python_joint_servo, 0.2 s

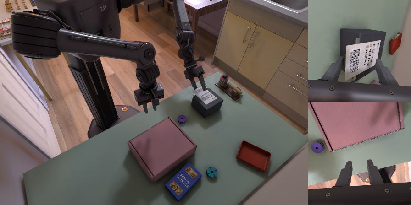R joints 120 23 -128 107 -58 19 23, 461 -106 174, 0 0 -100, -55 -84 0, 30. L joints 79 63 -111 108 -15 -24 4, 568 203 90, 65 -27 -71, 65 -27 71, 66. Torso joints 761. Base. Camera 763 -484 805, -38 51 -77, 82 57 -3
right.servo_j([2.094, 0.400, -2.241, 1.862, -1.011, 0.329, 0.406])
right.gripper.move(0.030)
left.servo_j([1.387, 1.098, -1.943, 1.884, -0.265, -0.412, 0.069])
left.gripper.move(0.066)
torso.move(0.761)
base.move(0.000, 0.000, 0.000)

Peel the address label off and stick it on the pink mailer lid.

right.servo_j([2.093, 0.400, -2.242, 1.860, -1.011, 0.330, 0.405])
left.servo_j([1.391, 1.104, -1.940, 1.893, -0.274, -0.413, 0.072])
left.gripper.move(0.032)
